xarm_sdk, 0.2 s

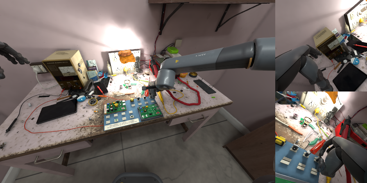R 551 -91 41, 1 0 -100, 100 8 1, 0, tips 17 34 108, 25 56 109, 6 44 65, -13 41 58. L 468 500 283, -1 0 -100, -98 -20 1, 96, tips 17 13 122, 29 -106 123, 6 -107 125, -18 -107 121. Base. Head 0 43. Camera 133 0 464, 73 0 -68, 0 -100 0
right.set_servo_cartesian([550.7, -91.4, 41.4, 179.5, -0.1, 94.6])
right.set_gripper_position(0)
right.move_thumb(17.2, 33.7, 107.5)
right.move_index(24.8, 56.3, 109.2)
right.move_middle(5.6, 43.5, 65.1)
right.move_ring(-13.4, 41.2, 57.6)
left.set_servo_cartesian([468.0, 499.6, 283.5, 179.7, -0.1, -78.2])
left.set_gripper_position(850)
left.move_thumb(16.9, 12.7, 121.9)
left.move_index(29.1, -106.0, 123.5)
left.move_middle(5.6, -106.9, 124.6)
left.move_ring(-18.0, -107.0, 121.0)
base.move(0.0, 0.0, 0.0)
head.move(0.0, 43.0)

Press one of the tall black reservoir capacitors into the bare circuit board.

right.set_servo_cartesian([550.3, -91.4, 46.2, 179.6, -0.1, 94.6])
right.move_thumb(18.3, 40.6, 104.5)
right.move_index(24.8, 50.6, 106.6)
right.move_middle(5.6, 44.0, 64.0)
right.move_ring(-13.2, 41.3, 57.5)
base.move(0.1, 0.0, 0.0)
